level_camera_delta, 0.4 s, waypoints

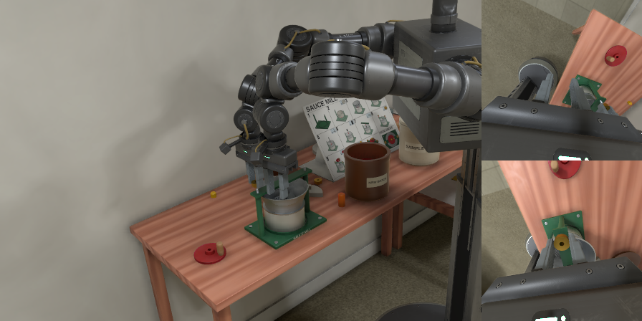R -30 702 1317, 0 100 0, -60 0 80, 28. L 26 625 1109, 0 100 0, -72 0 70, 33. Base. Camera 1707, -5 43 90, 99 11 0

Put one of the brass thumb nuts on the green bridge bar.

R501502500500499500472 L501499499500499500500 B500500500
